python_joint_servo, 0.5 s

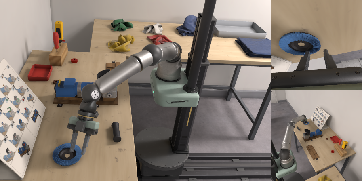R joints -64 66 -35 46 59 46 135, 521 685 43, 20 57 -80, -94 33 0, 36. Torso joints 451. Camera 419 1464 847, -11 -83 -55, -99 7 8
arm.servo_j([-1.124, 1.145, -0.605, 0.800, 1.023, 0.797, 2.362])
arm.gripper.move(0.036)
torso.move(0.451)

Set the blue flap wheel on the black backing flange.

arm.servo_j([-1.113, 1.185, -0.593, 0.768, 1.027, 0.780, 2.365])
